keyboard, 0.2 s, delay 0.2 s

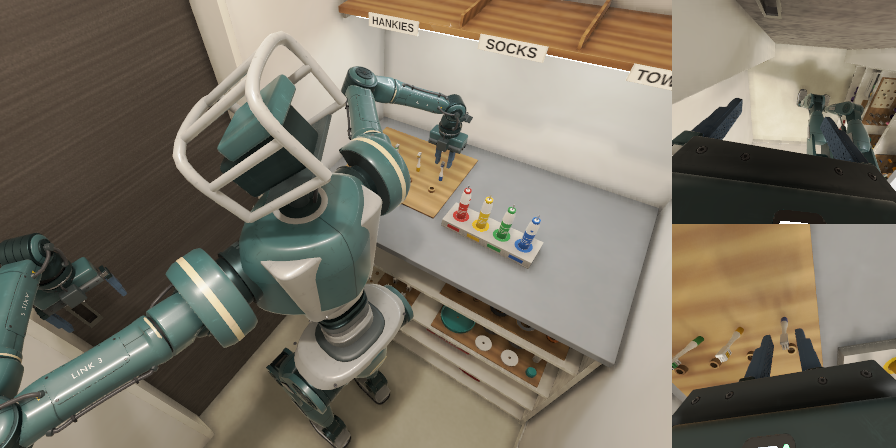R 294 853 969, -1 100 0, 79 1 -62, 32. L -592 693 382, 0 100 0, 72 0 70, 110. Base. Camera 943, -7 76 64, 100 9 0

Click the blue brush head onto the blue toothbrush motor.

R> f23
